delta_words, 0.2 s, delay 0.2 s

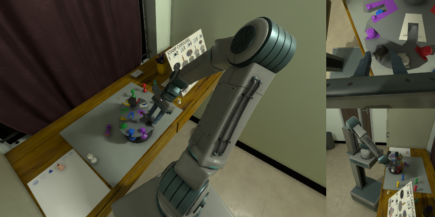R -51 571 437, -55 76 -36, -55 0 83, 38. Base. Camera 697, 0 75 66, 100 0 0

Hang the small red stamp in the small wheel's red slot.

R right 2 up 11 away 70 tipaway 5 ccw 4 tipright 7 B500500500
